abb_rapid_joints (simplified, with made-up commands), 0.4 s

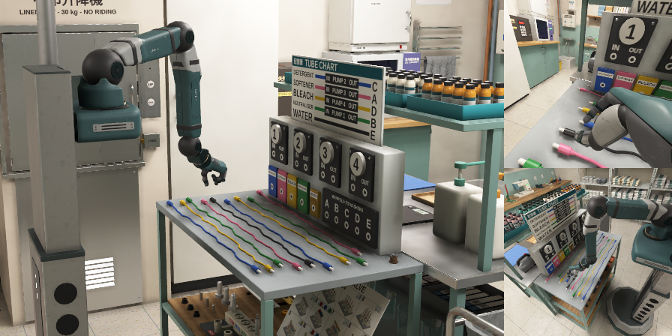R joints -32 71 108 -47 48, 500 321 85, 3 55 -84, 100 -6 0, 10, tips 15 29 124, 15 64 125, 6 44 74. Torso joints 905. Camera -388 -2023 707, 40 89 -22, 91 -41 0
MoveAbsJ [-32.4,70.8,108.0,-46.8,47.5], v10, fine, tool0;
g_MoveTo 10.0;
Set_thumb [15.5,29.0,124.4];
Set_index [15.3,64.1,125.0];
Set_middle [6.2,43.7,74.3];
Set_torso [905.0];

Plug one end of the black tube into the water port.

MoveAbsJ [-32.4,70.6,108.2,-46.8,47.5], v80, fine, tool0;
g_MoveTo 10.2;
Set_thumb [15.5,28.8,124.4];
Set_index [15.1,64.6,125.0];
Set_middle [6.2,43.6,74.3];
Set_torso [879.1];
